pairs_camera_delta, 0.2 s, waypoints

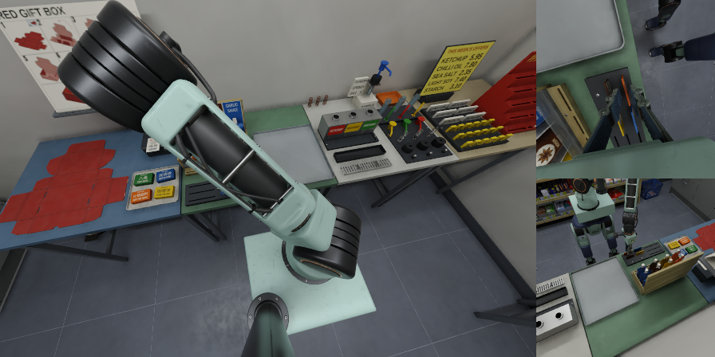R -100 32 783, 0 50 86, 22 84 -49, 22. Base. Camera 757, 0 -50 -87

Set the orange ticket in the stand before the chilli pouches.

position x=+0 y=+2 z=+3 rotation rx=+0.0 ry=+0.2 rz=+0.4 grip=-22 | base forward=+0 left=+0 turn_left=+0.0
